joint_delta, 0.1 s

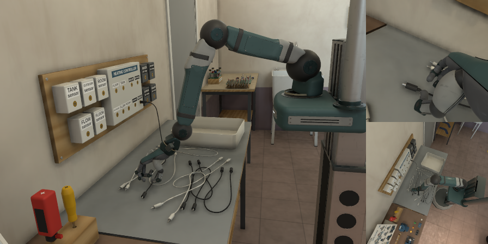R joints -21 62 102 -26 33, 598 235 42, 3 36 -93, 100 -9 -1, 12, tips 17 28 106, 17 66 108, 7 44 74. Torso joints 757. Base. Camera 173 1135 566, 28 -92 -28, -96 -28 -5

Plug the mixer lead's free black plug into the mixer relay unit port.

R489548442506495501t500500500i500501500m500500500 B500500500
